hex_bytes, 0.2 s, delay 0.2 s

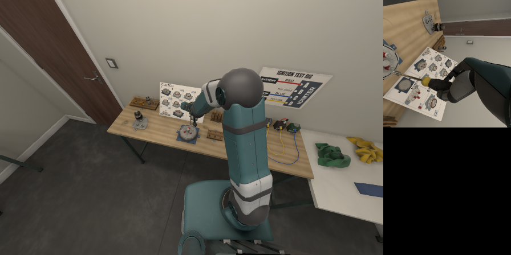R -8 621 617, 32 70 64, -89 0 45, 17, tips 16 24 124, 16 67 125, 6 44 68. Base. Head 1 54. Camera 925, 0 81 59, 100 0 0

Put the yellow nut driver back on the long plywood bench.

7D95B183A8A481C8BAFAE8008008008008008008008007ED800800800800800
